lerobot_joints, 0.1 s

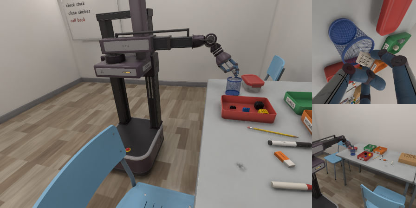R joints -95 83 115 -20 -54 32, 47 785 123, 22 60 -77, 27 72 64, 35, tips 0 28 103, 20 12 148, -19 16 148. Torso joints 581. Camera 1057 650 455, -83 -31 -47, -31 95 -8
{"j1.pos": -95.1, "j2.pos": 83.0, "j3.pos": 115.3, "j4.pos": -19.5, "j5.pos": -54.3, "j6.pos": 31.6, "grip.pos": 25, "thumb_x.pos": 0.0, "thumb_y.pos": 28.4, "thumb_z.pos": 102.6, "index_x.pos": 20.3, "index_y.pos": 11.5, "index_z.pos": 147.8, "middle_x.pos": -19.0, "middle_y.pos": 16.0, "middle_z.pos": 148.2, "t1.pos": 581.2}

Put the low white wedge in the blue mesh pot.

{"j1.pos": -94.3, "j2.pos": 91.6, "j3.pos": 123.7, "j4.pos": -15.9, "j5.pos": -58.6, "j6.pos": 29.0, "grip.pos": 14, "thumb_x.pos": 0.0, "thumb_y.pos": 28.4, "thumb_z.pos": 102.5, "index_x.pos": 3.4, "index_y.pos": 9.9, "index_z.pos": 141.9, "middle_x.pos": -2.2, "middle_y.pos": 12.3, "middle_z.pos": 141.5, "t1.pos": 580.1}
